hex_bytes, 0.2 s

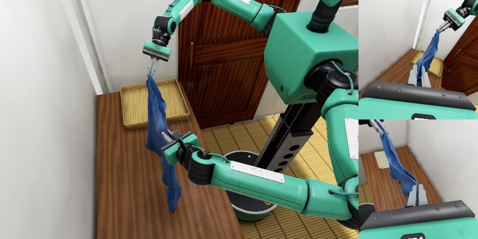R -119 540 741, -30 68 -67, -94 -31 11, 3. L -40 582 450, -50 33 80, 83 -9 56, 7. Base. Camera 1944, 1 75 67, 100 -1 0

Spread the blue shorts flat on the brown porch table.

7BA7EF80E8BC80293DF778797ED7B682879A854F32800800800
